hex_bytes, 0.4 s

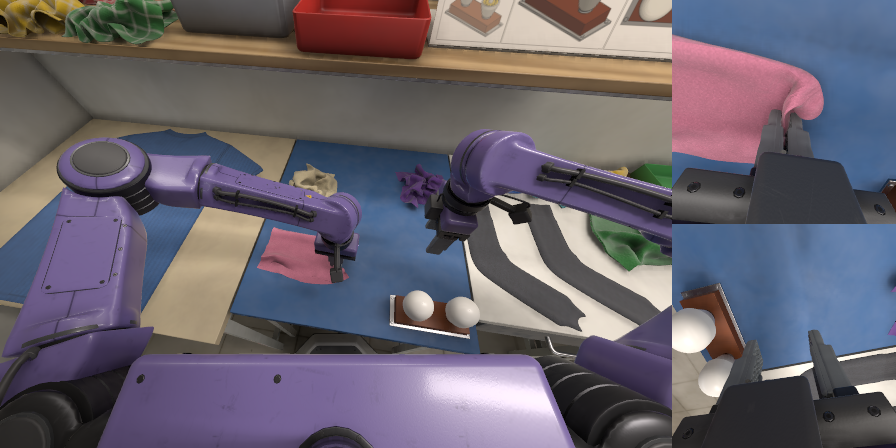R 210 419 236, 0 100 0, 19 0 98, 50. L 1 554 239, -1 100 0, 98 1 -20, 8. Base. Head 0 57. Camera 567, 0 84 54, 100 0 0

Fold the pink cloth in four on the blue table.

80080080080080080077C7FD7EB7F28117FF802FFF800800800800800
